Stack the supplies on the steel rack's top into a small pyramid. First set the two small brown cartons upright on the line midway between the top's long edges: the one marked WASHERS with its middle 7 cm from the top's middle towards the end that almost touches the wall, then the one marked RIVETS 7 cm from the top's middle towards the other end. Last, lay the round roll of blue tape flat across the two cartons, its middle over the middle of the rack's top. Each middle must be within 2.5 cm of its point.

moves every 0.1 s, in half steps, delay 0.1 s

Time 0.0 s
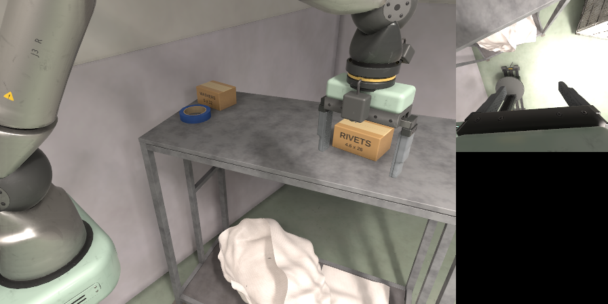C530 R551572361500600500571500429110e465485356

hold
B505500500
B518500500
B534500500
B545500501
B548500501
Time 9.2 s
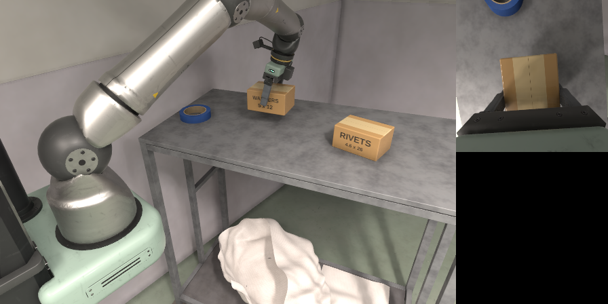C530 R533601496477597513548500588090e501516416

R530538468
R512532486
R503516495
R501502498
hold
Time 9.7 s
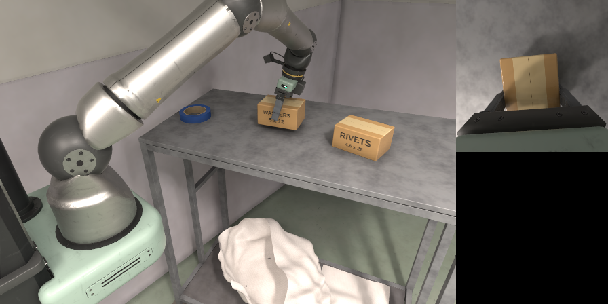C530 R538608491477597512546500589090e504519414

hold
R501508502
R501518502
R498520501
R498516499498500501520
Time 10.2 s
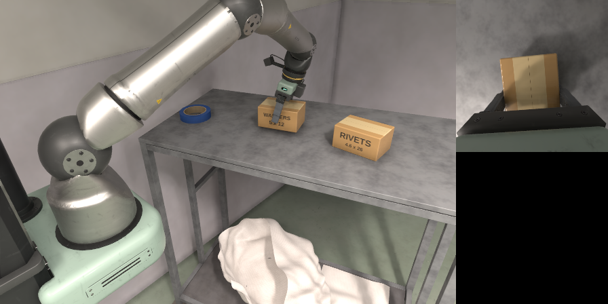C530 R537612492477597512546500589092e505521415

R500508500
hold
hold
hold
hold
R503480497
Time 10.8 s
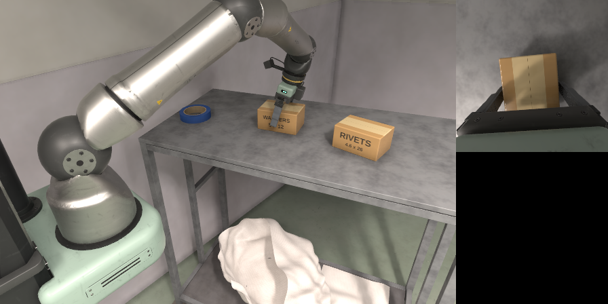C530 R538613492477597511546501589110e505522415

R509456495
R518428490
R527414485
R544420472497506497500
R562440456496510493500
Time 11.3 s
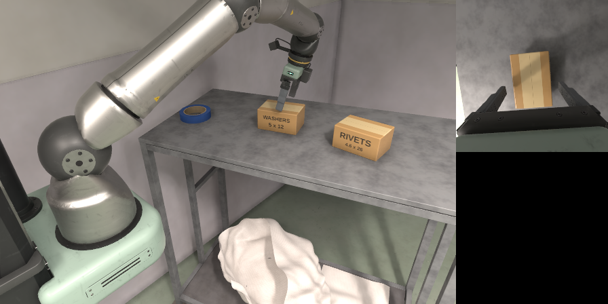C530 R544595488478597511548501588110e503516412

R578466440493514492500
R586488432493516490500
R588504431490518488500
R588510431490518486500
R587512429491518486500
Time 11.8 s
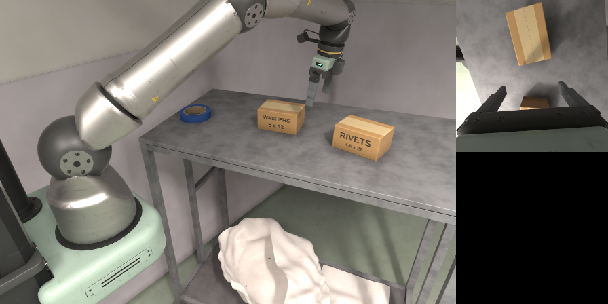C530 R567591470489599506561502579110e507517407

R585510430492516488500
R584508432492514488500
R577510439493514490500
R557508453496510493500
R539504469
